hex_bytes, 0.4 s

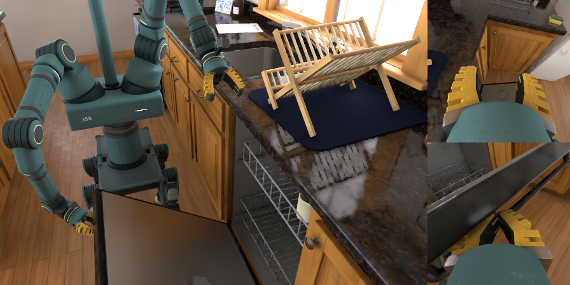R -453 938 805, 87 37 -33, -35 -1 -94, 0. L 28 376 794, 31 50 -81, -93 0 -36, 61. Camera 1448, -1 56 83, 100 1 0

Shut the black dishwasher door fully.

C3D62F8C18878017DBFFF8008018008008008004FC
